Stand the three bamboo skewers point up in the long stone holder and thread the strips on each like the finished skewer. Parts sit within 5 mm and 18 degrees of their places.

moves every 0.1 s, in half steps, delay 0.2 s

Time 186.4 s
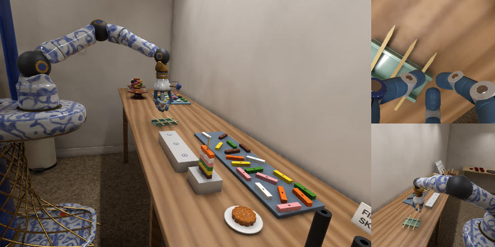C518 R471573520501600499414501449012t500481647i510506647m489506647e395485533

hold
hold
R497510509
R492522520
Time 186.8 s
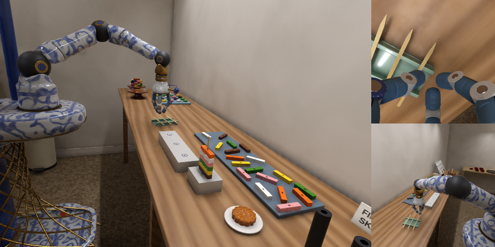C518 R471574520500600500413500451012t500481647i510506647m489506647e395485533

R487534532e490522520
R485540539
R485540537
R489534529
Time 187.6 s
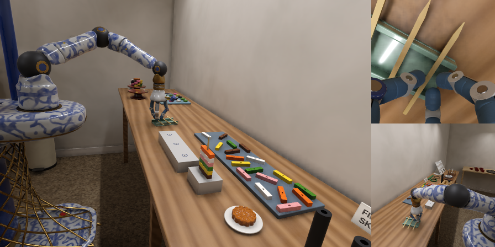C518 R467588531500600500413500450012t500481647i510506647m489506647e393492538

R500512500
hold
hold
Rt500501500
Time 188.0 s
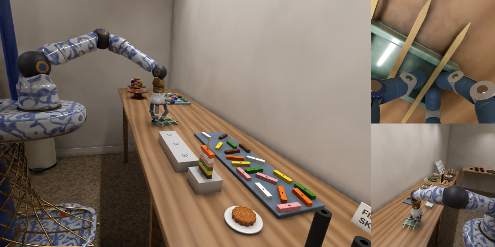C518 R467590531500600500413500450011t500483647i510506647m489506647e393493539

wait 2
Rt500501500
hold
Rt500501500
Rt500501500
hold
Rt500501500
Rt500501500
hold
Rt500502500
hold
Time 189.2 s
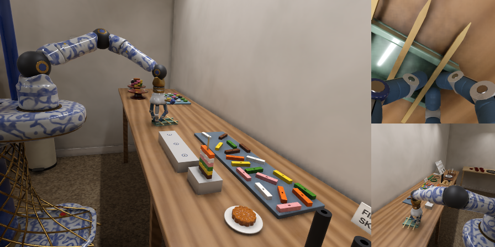C518 R467590531500600500413500450011t500484647i510506647m489506647e393493539

Rt500502500
Rt500502500
hold
Rt500502500
R500496500t500502499i500499499m501500500
R500478500i500498499m501499500
R501456496502498499500
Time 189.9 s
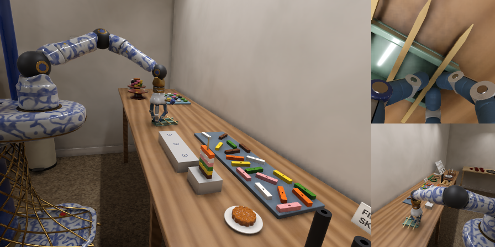C518 R467590531500600500413500450009t500486647i510507647m490506647e393493539

R504430482508490499500
R513414462518480498500i499498500m500498500e508436455
R524428425537462498500m500498499e542430417
R534454394554444493500e579440377
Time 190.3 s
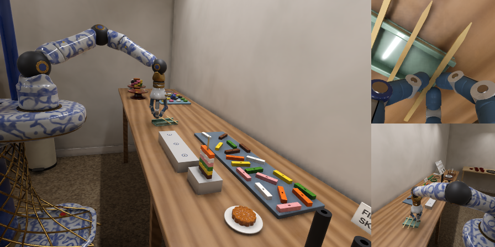C518 R468576527501600507417504444009t500486647i510506647m490506647e393483533

R543470376560438478500e588458357
R545478374559442462500e580480354
R545482376551452445500e565492359
R546486377544462431500e553504367
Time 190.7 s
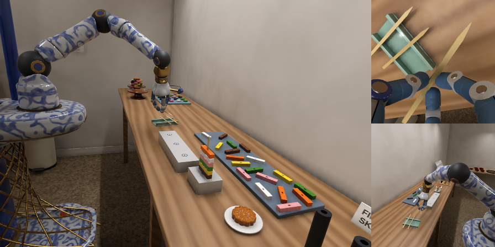C518 R475569507502591542445535425008t500486647i510506647m490506646e410474505

R544486378532472420500e540510377
R541488377522482413500e530518387
R540488377510494408500e524522400
R538490378497504408500e519528410
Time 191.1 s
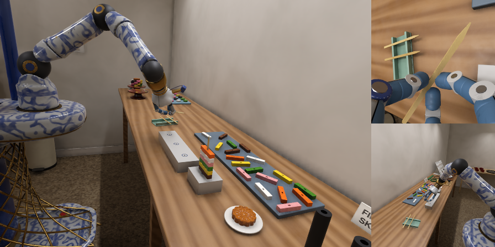C518 R486565482529567569495573432008t500486647i510505647m490506646e419476478

R535488377485510410500e514530422
R529490377476518415500e513534430
R524492376465526419500e510534442
R522492381458532425500e509538451
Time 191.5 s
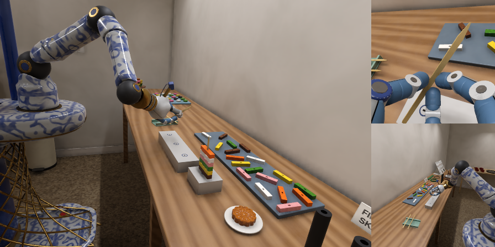C518 R495561455566537565538558428008t500486647i510505647m490506646e422482461

R519492391459534433500e511544456
R515498406467530444500e514552460
R511512437477522461500
R507524470487512481500
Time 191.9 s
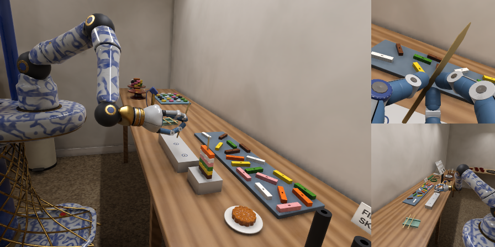C518 R501559426592507538538509408008t500486647i510505647m490506646e424492451

R504518492495504491500
hold
hold
hold
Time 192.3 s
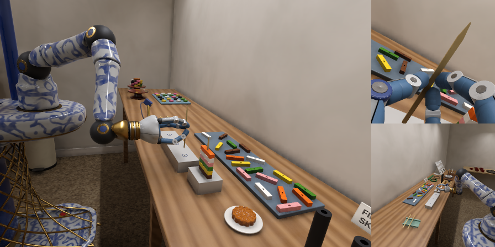C518 R502562422594500533533500406008t500486647i510505647m490506646e426497448

hold
R502502499500494500500
R502504499500488500500
R502504499502486499500
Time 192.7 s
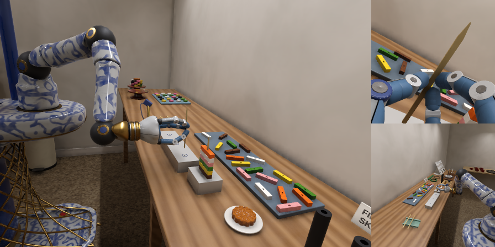C518 R502562422594500535535500406008t500486647i510505647m490506646e426498447

R501504497501484497500
R502506499499482498500
R503506497500484500500
R501504497502486499500
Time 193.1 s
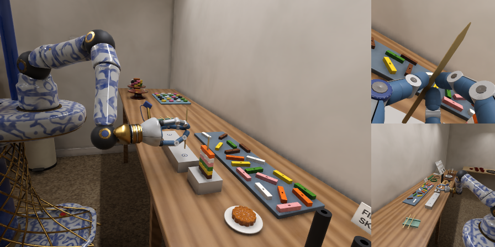C518 R502563422589498546546500411008t500486647i510505647m490506646e426503443

R502502499501488497500
hold
R500500500500498500500
hold
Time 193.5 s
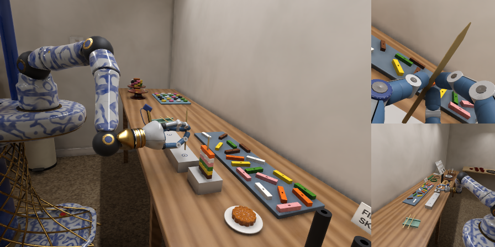C518 R503564422585497553553500415008t500486647i510505647m490506646e426507440

hold
R497512499
R494522500
R496522501e496508487
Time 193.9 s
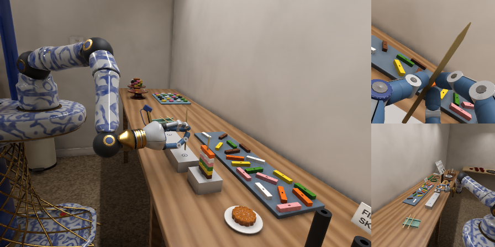C518 R502564422585498553553500415008t500486647i510505647m490506646e426507440

R501512502e493500485
R502504499
R502502499
hold
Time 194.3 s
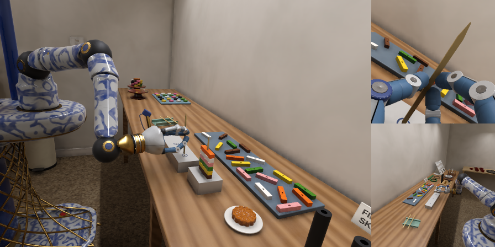C518 R502568422585497553553500415008t500486647i510505647m490506646e425509438

R500500500
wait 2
R500502500
R502504499
hold
R503504501
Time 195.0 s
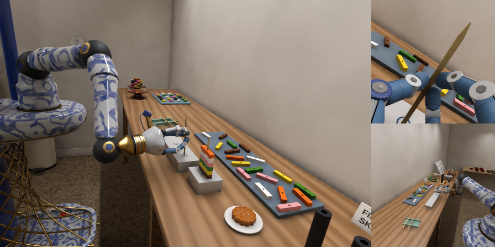C518 R502569422585498553553500415008t500486647i510505647m490506646e425509437

R501506502
R500506500
hold
hold
